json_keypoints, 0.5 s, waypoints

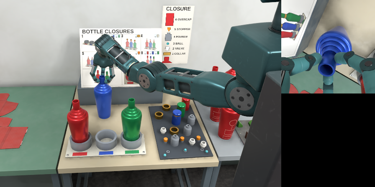R 682 341 218, 18 10 -98, -97 15 -16, 26, tips 0 -22 152, 19 11 153, -19 11 153. Base. Camera -422 391 839, 82 -18 -54, -19 -98 2
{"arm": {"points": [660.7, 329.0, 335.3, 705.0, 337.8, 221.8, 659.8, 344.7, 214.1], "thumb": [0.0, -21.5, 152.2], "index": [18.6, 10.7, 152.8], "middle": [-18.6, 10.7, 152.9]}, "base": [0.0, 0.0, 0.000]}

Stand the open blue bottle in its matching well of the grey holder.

{"arm": {"points": [660.4, 328.9, 361.1, 701.6, 338.2, 247.0, 662.7, 344.2, 240.4], "thumb": [0.0, 13.0, 132.1], "index": [-18.8, -11.1, 122.2], "middle": [21.2, -12.6, 120.6]}, "base": [-0.1, 0.0, 0.000]}
